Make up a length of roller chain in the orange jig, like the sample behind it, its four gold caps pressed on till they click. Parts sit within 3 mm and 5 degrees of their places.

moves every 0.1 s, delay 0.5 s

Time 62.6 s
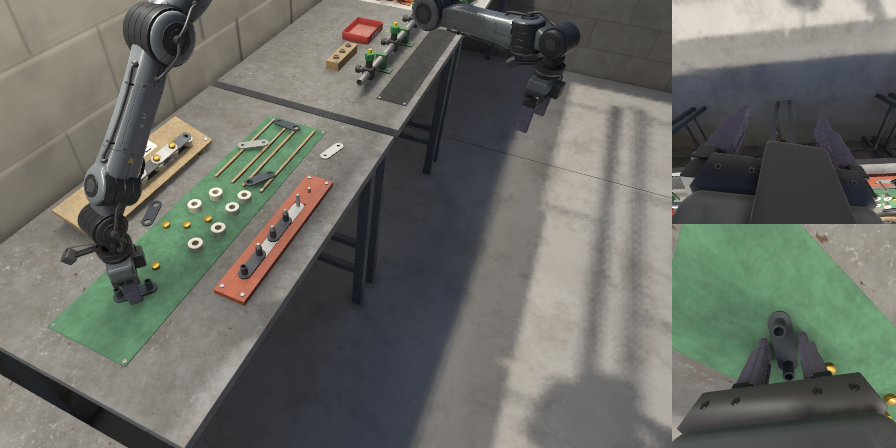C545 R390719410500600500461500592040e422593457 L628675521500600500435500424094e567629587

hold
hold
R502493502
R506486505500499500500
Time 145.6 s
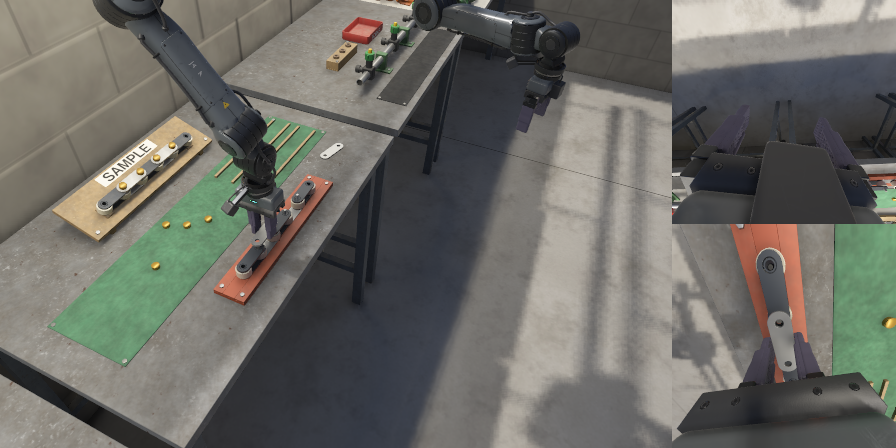C545 R459704444500600500409500541029e415574452 L628675521500600500435500424094e567629587

R501509500
R499506499
hold
hold
hold
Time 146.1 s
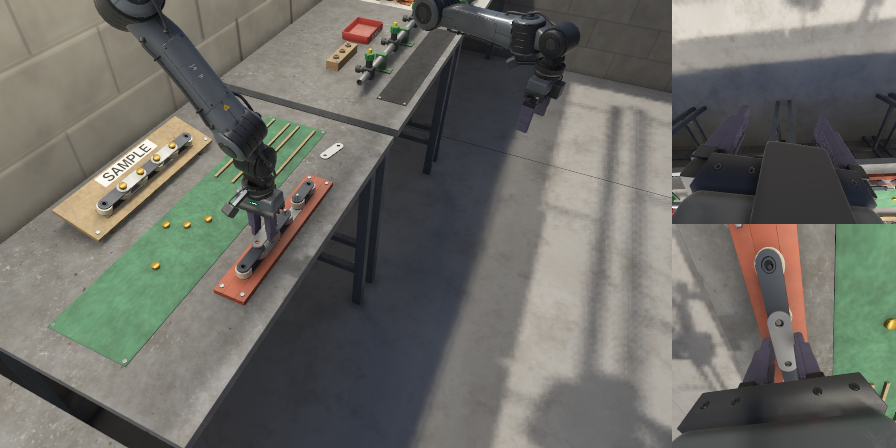C545 R459706444499600500409499541029e416577453 L628675521500600500435500424094e567629587

R500501500500500500510
hold
hold
hold
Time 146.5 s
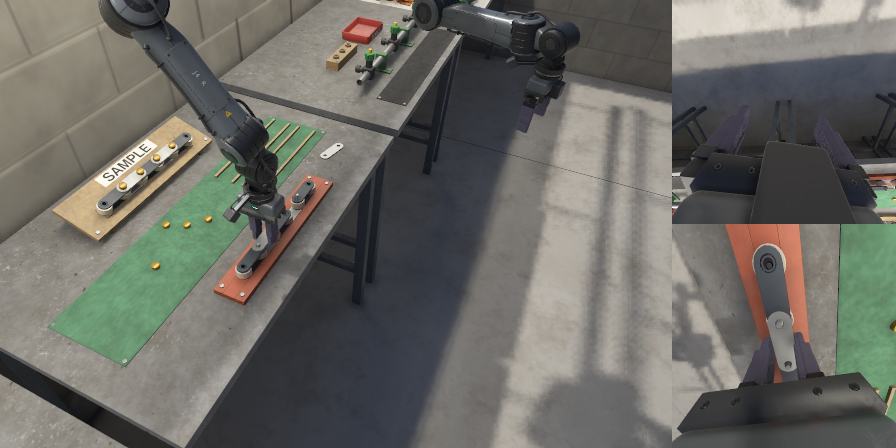C545 R459709444499600500409499541029e416578453 L628675521500600500435500424094e567629587

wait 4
R500491502
R502482506
R508484520500501500500
R516491537500502500500
R520498548500503500500
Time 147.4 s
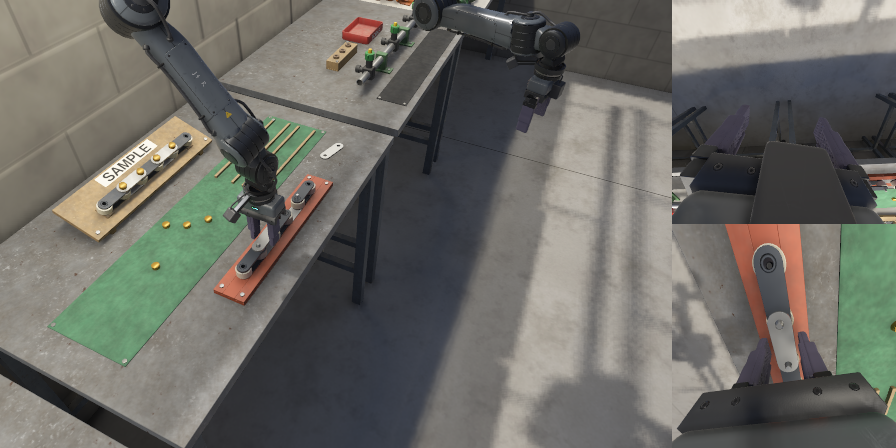C545 R459709444499600500409499541039e416578453 L628675521500600500435500424094e567629587

R520502550500504500500
R520504549500504500500
R521504550500504499500e505524508
R521503550500504499500
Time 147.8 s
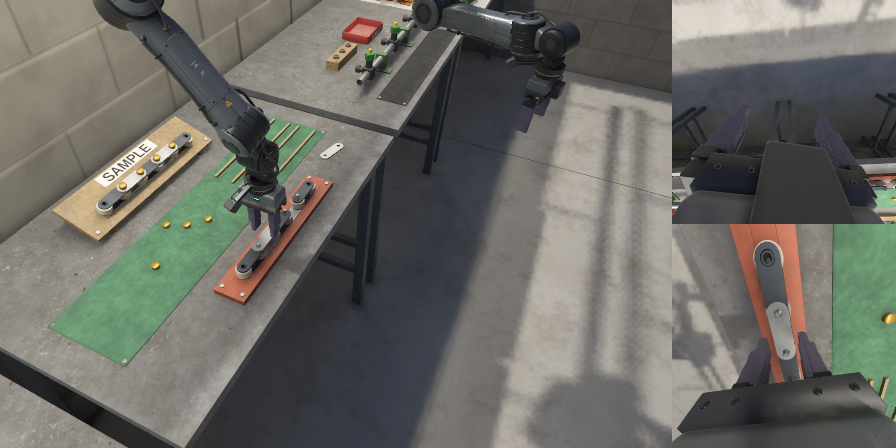C545 R463703453499600499410499543039e415575452 L628675520500600500435500424094e567629587

R520503550500504500500
R520504550501504500500
R520504550501504500500
R520503550500504500500
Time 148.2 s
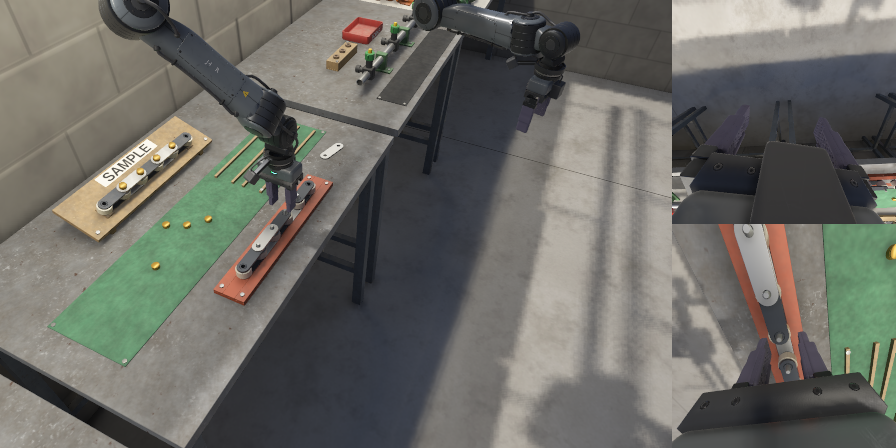C545 R471704475499600499412500548039e416584456 L628675521500600500435500424094e567629587

R521503550500504500500
R521504549500503500500
R520504549500503500500
R520503550500504500500
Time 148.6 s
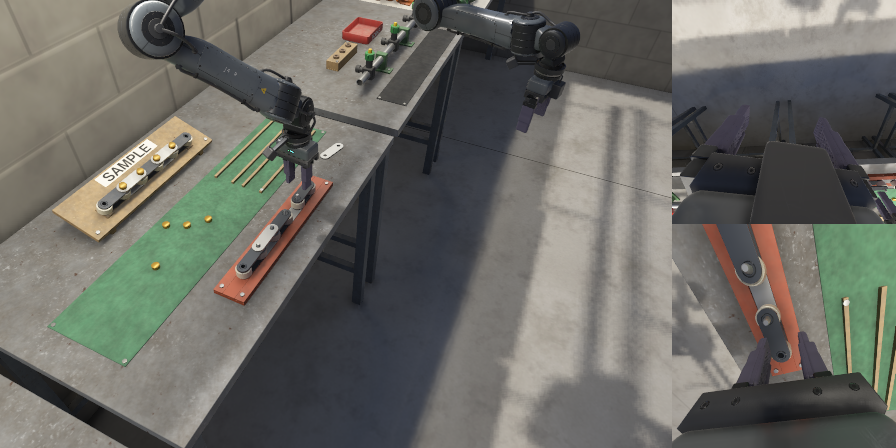C545 R480705498499600500415500553039e419598463 L628675521500600500435500424094e567629587

R520503549500504500500
R520506547500503500500
R518509542500503500500
R511512528
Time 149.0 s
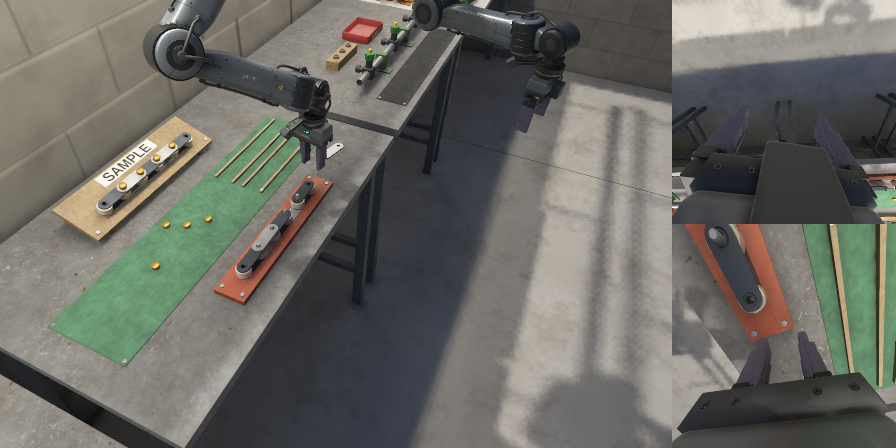C545 R487707517499600500418500557039e424612474 L628675521500600500435500424094e567629587

R505513513
R501508503
hold
hold
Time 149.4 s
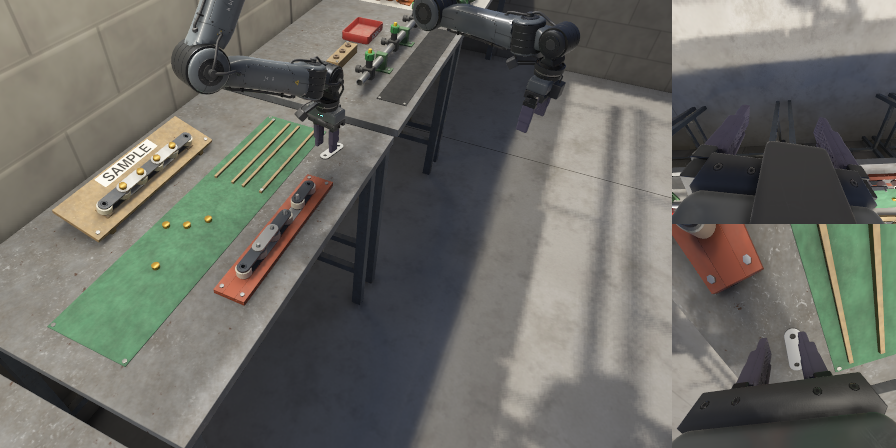C545 R496709539499600500421500562039e435623484 L628675521500600500435500424094e567629587

hold
R500504499
R500508500
R501510500
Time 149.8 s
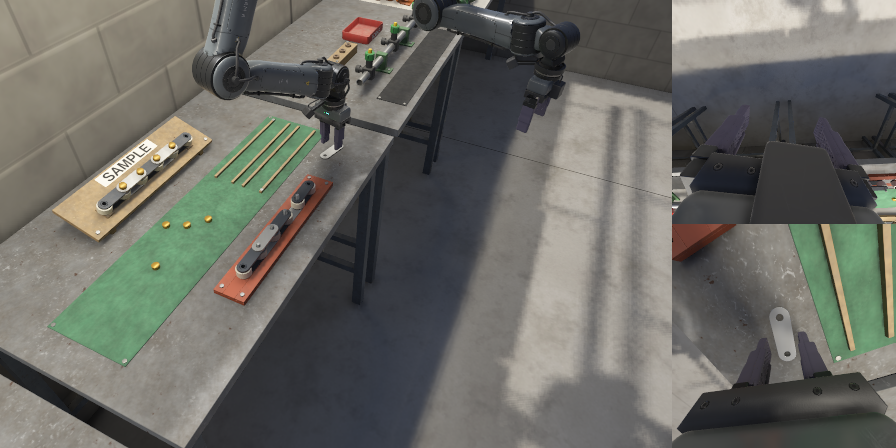C545 R498713545499600500422500563039e439625485 L628675521500600500435500424094e567629587

R500511500
R500510500
R500507500
hold
hold
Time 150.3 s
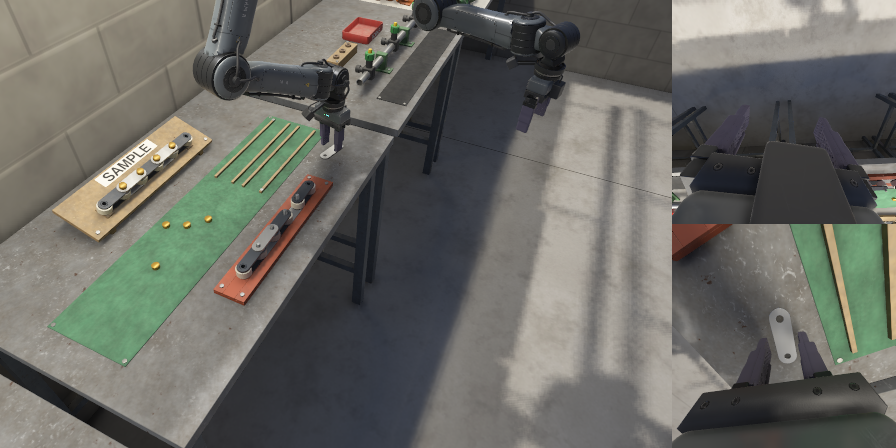C545 R498716545499600500422500562039e440626485 L628675521500600500435500424094e567629587

R500500500500500499461
hold
R500500499500500500500
R500500500
